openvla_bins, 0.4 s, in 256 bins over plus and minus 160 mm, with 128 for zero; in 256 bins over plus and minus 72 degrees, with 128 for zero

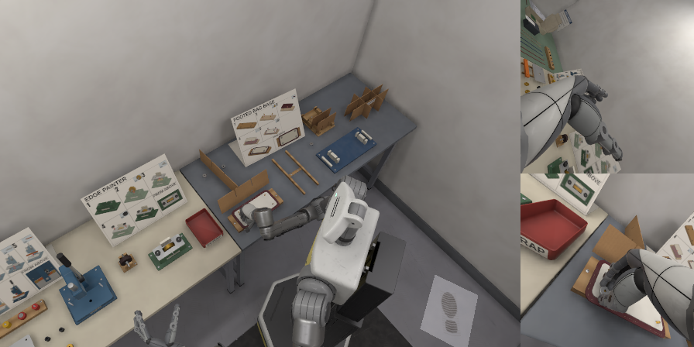R -68 235 1861, -5 55 84, -57 -70 43, 15, tips 16 34 134, 25 64 135, 7 65 135, -11 47 60. L -326 439 1187, -18 -91 37, 98 -14 12, 104, tips 9 10 133, 25 -112 135, 7 -113 135, -11 -113 131. Base. Camera 1735, 4 -54 -84

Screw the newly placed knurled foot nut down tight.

127 128 128 130 112 103 40 129 122 130 129 132 129 128 131 129 128 128 128 128 129 128 128 128 128 255 128 128 128 128 128 128 128 128 128 128 128 128 128 128 128
